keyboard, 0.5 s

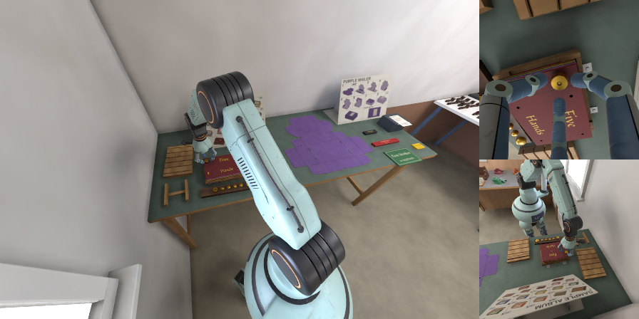R -182 650 560, 1 100 -1, 53 0 85, 35, tips 0 -26 147, 22 13 146, -22 13 147. Base. Head -43 50. Camera 731, 0 76 65, 100 0 0

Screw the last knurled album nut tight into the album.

> d6 r24 s19 q7 x22 thumb 0 7 -3 index -10 -5 -5 middle 9 -5 -4
